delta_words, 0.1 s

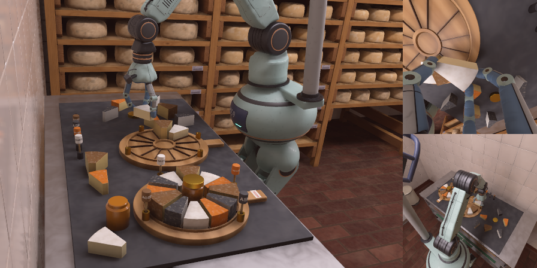R -163 437 1221, -1 100 1, -65 -1 76, 58, tips 0 -71 147, 19 8 147, -18 9 147. Base. Camera 1359, 3 39 92, 100 -8 0

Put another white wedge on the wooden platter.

R right 15 down 13 near 11 ccw 1 close 15t500509502i499494499m502494498 B500500500
